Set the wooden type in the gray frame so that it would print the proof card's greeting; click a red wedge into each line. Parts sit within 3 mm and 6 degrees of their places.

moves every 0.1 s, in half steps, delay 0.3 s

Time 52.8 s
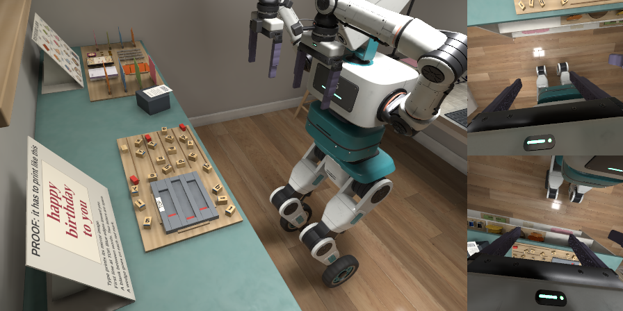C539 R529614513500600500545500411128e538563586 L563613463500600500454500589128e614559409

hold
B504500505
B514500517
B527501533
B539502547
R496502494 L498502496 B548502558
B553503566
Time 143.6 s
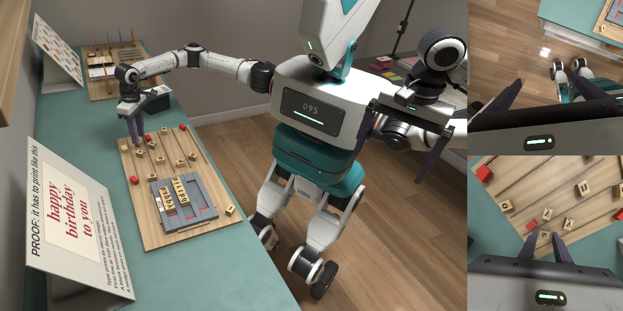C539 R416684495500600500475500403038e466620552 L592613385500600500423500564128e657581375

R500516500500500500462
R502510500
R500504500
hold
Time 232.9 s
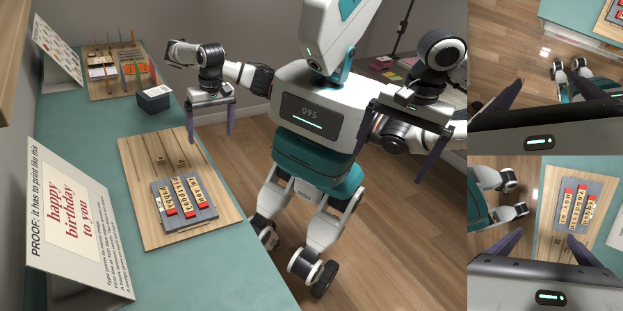C539 R488648454500600499408499460124e456606517 L592613385500600500423500564128e658581378

hold
hold
hold
hold
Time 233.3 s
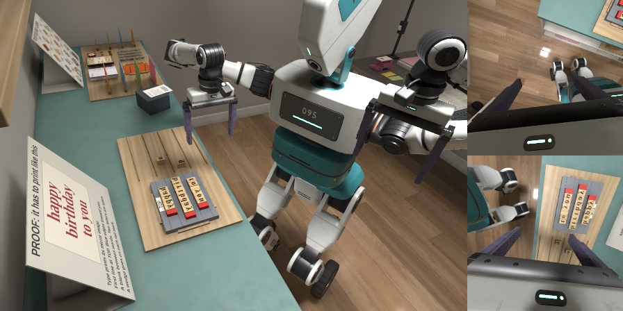C539 R488648454500600500408500460128e456606517 L592613385500600500423500564128e658581378

hold
hold
hold
hold
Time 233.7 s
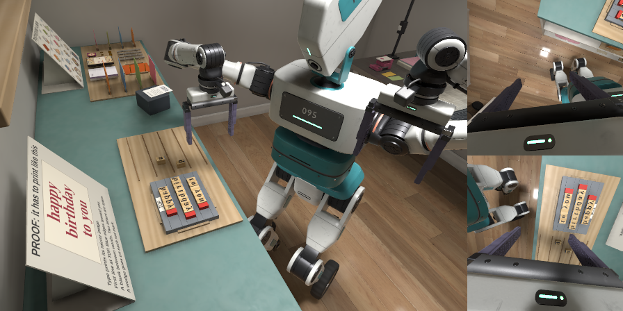C539 R488648454500600500408500460128e456606517 L592613385500600500423500564128e658581378

done
